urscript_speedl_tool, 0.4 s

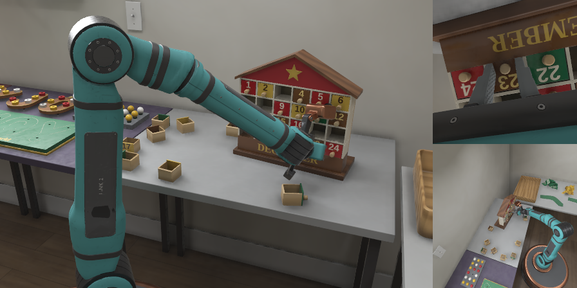R 303 587 1201, 43 45 78, -88 0 48, 30. Base. Camera 671, 0 43 90, 100 -1 0

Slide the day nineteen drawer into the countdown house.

speedl(in_tool([0.001, 0.043, -0.088, 0.02, 0.10, 0.01]), a=5)
rq_move(186)
set_base([0.000, 0.000, 0.000])
